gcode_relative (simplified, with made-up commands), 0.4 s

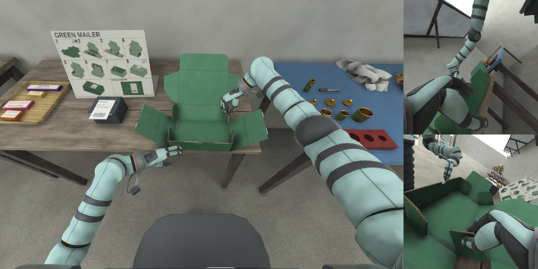R 581 -115 854, -25 -2 -97, 8 100 -5, 0, tips 13 33 104, 18 42 105, 3 42 105. L 380 102 825, 28 -52 -81, -38 71 -59, 55, tips 13 -6 105, 18 -73 105, 3 -73 105. Base. Head 0 48. Camera 145 2 1340, 55 0 -83, 0 -100 0

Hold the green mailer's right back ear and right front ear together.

T1 G91 G1 X-21.7 Y3.4 Z-6.9 A-0.3 B-14.7 C-0.1 S0.0
T2 G91 G1 X-0.2 Y-0.5 Z0.1 A0.0 B0.0 C0.0 S54.7
